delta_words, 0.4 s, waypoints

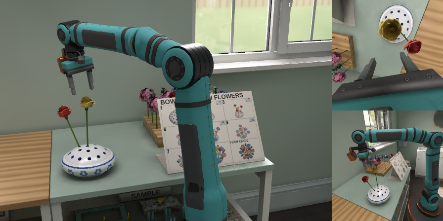R -335 351 1400, 10 99 6, -77 11 -63, 68. Base. Camera 1423, 0 30 95, 100 1 0

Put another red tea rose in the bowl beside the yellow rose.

R right 138 down 4 away 91 tipaway 1 ccw 7 tipleft 5 B500500500
